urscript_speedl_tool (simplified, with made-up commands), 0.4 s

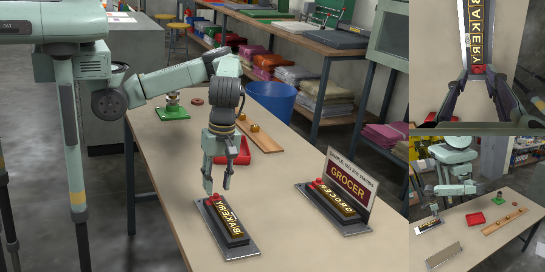R 61 530 849, 0 100 0, -95 0 -30, 38. Base. Camera 612, 2 42 90, 100 -5 0

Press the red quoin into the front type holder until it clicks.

speedl(in_tool([0.036, 0.000, -0.141, 0.00, 0.00, 0.00]), a=5)
rq_move(175)
set_base([0.000, 0.000, 0.000])
